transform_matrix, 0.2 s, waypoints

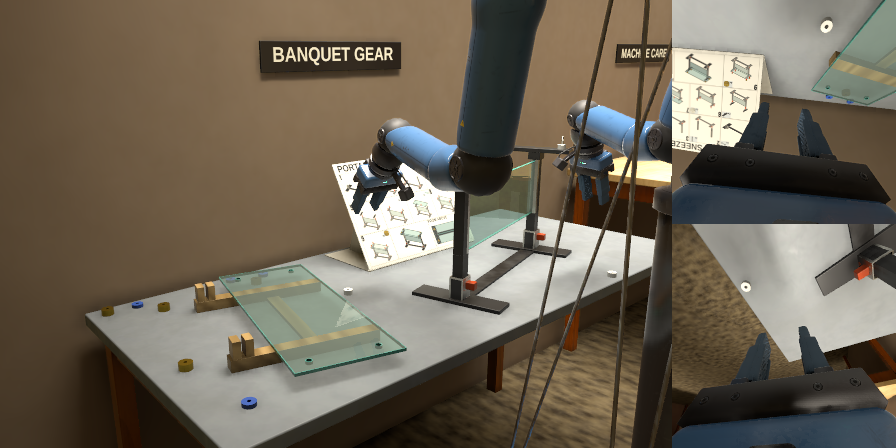R 541 -344 196, 11 -33 -94, 98 20 5, 40. L 597 259 213, 61 10 -78, -20 98 -3, 40. Base. Camera -724 718 532, 93 -27 -25, -29 -96 -2
right matrix: -0.176 0.978 0.111 0.541 0.923 0.203 -0.326 -0.344 -0.341 0.046 -0.939 0.196; gripper: 0.040
left matrix: -0.764 -0.200 0.613 0.597 -0.177 0.979 0.099 0.259 -0.620 -0.034 -0.784 0.213; gripper: 0.040
base: 0.000 0.000 0.000

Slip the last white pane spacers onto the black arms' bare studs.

right matrix: -0.223 0.966 0.131 0.520 0.893 0.256 -0.371 -0.345 -0.392 0.034 -0.920 0.153
left matrix: -0.772 -0.269 0.576 0.598 -0.233 0.963 0.137 0.279 -0.592 -0.029 -0.806 0.165
